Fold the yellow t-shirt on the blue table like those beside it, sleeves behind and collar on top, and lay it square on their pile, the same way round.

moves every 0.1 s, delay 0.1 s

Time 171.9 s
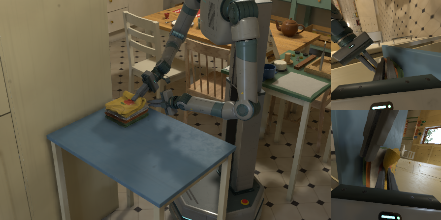C529 R459774765440547435468412466007e523723888 L481780770431536563527593476008e595738681

L519491484501498498500
L516491484501496496500
L515491485501494494500
L512491485501493493500
L510490484501492492500
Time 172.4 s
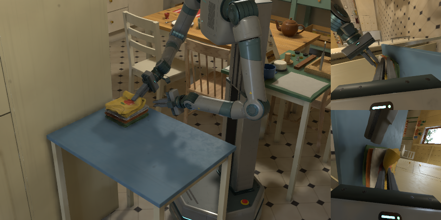C529 R459774765440547435468412466007e523723888 L488776763430538560531592477008e606735678

L509490483501492492500
L508490483501492492500
R501500500499500501500 L507491483501491491500
L505491483501491491500
R501500500498500502500e514505498 L503491483501490490506e511502519
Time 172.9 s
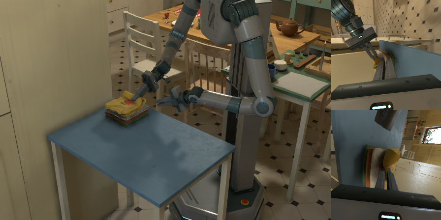C529 R459774765440546435469411466007e523723888 L492772756429547553545588483008e616735685

R501500501498500502500 L500491483501490490500e506503519
R502500500497500503500 L498492484502490489500e502505522
R501500501497500503500 L495493485502490489500e497507526
R502500500497500503500e523508495 L493493486501489489500e493508527
R501501500497500503500 L491493486501489489500e488509527
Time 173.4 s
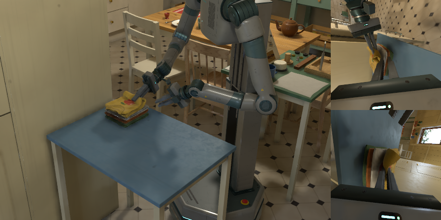C529 R459774765439542433472409469007e529725887 L491769749430557544560580493014e619736694

R502501501496500503500 L490493487501489488500e483509527
R502501501496500503500 L489493486501488488500e478510526
R502501501497500503500 L487493487501488488500e473510526
R502502501497501503500e526509490 L486494487502488488500
R502502501497501503500 L486494488502488487500
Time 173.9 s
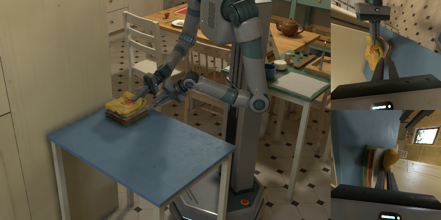C529 R459775765437535430476406474007e539728884 L487766743434568533573568505014e612740705

R502502501497501503500e527508487 L486495488502488487500
R502502501498500502500e523507489 L486495490501488487500
R502502501498500502500e519505490 L486496491501488487500
Re515504492 L487497493501489487500
R502502501499501501500 L487498494501489487500
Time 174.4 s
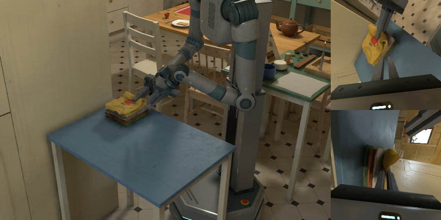C529 R459775765436529429480404478007e549731879 L480764739443579524582553521014e596743715

R502501501499501501500 L487499495501488487500
L487499497502488488500
R502501501500500500500 L486499498502488488500
L485500498501489488500
L484500499501489488500
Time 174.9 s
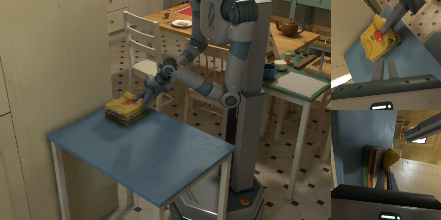C529 R459775765435526429482404480007e554733876 L474764737455588518586536537014e580743724

L484500500501489488500e458494505
L485499501501489488500e459493495
L485499501501490488500e460493487
L486499502502490489500e462492486
L486500502502490490500e464491486
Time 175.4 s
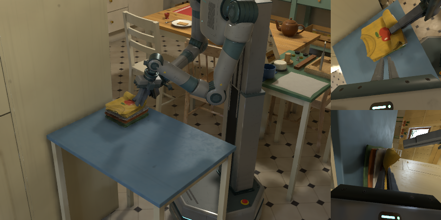C529 R459775765435526429482404481007e554733877 L467764737469594513584520551014e562741726

L487500503502490490500e466490486
L488500504501491490500e468490487
L490500505501491490500e470489489
L491501505501492491500e473490494
L491502505502492492500e476490496
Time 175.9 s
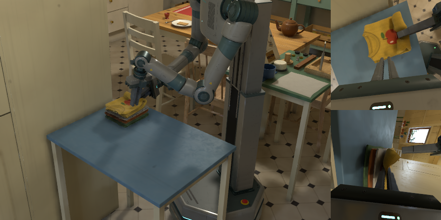C529 R459775766435526429482404480007e554733877 L461765739483598511577506563014e548737720

L491503505502493492500e478490497
L492503505501493492500e479490497
L493503505501493493500e480490498
L493503505501494494500e483491499
L494503505501496496500e487493500
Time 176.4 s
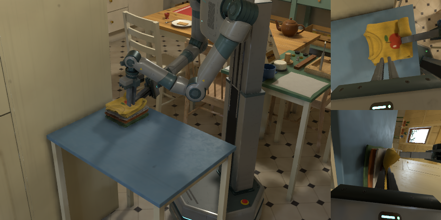C529 R459775766435527429482404480007e554733877 L457767741494599512570496571014e538732719

L495503505e491495501
L497502504
hold
hold
hold
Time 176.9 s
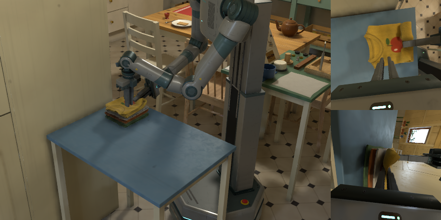C529 R459775766435526429482404480007e554733877 L454768743497599512567493574014e534730719

L501501500
L501503500
L502506500
L502508500
L503510500
L502511500
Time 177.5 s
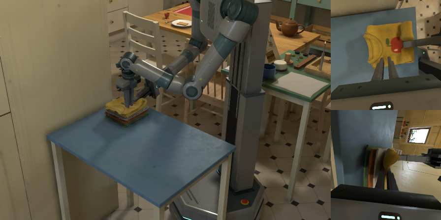C529 R459775766435526429482404480007e554733877 L454770743497599512567493574014e535731719

L503511500
L502510500
L502509500
L502507500500500500503
L503504501
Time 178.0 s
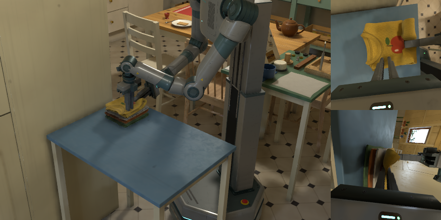C529 R459775766435526429482404480007e554733877 L455775743497599512567493574014e537732720

L503501502500500500506
L504499503
L504499503500499500508
L505499504e502501497
L505500504500500500509e501501493
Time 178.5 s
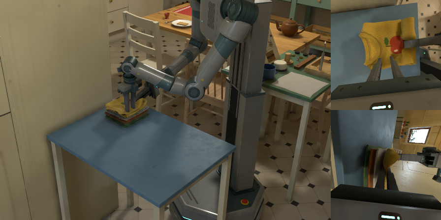C529 R459775766435526429482404480007e554733877 L456775744497599512567493574031e538732720

L505500504
L505500504500500500509
L505499505
L506499505500500501510
L506500505
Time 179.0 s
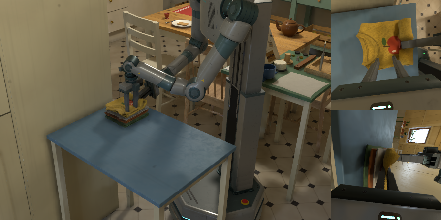C529 R459775766435527429482404480007e554733877 L457775746497599512567493574048e539733719

L506500505499500501510
L506500505e503502499
L506500505499500501509e502501495
L506500505
L506500505500500501509
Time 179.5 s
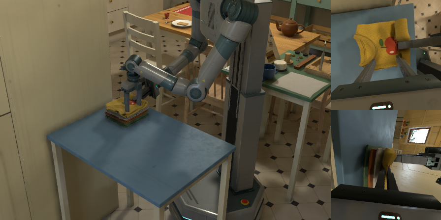C529 R459775766435526429482404481007e554733877 L459775748496599510567495574076e540734720

L506500505
L506500505500500500509
L505500504
R501501500 L505500505500500500507
L505500504
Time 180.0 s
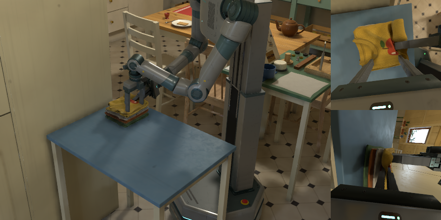C529 R459775766435526429482404480007e554733877 L461775750495599510567496574093e542734720

L505500504500501500504
L504500503
hold
L503500502
hold
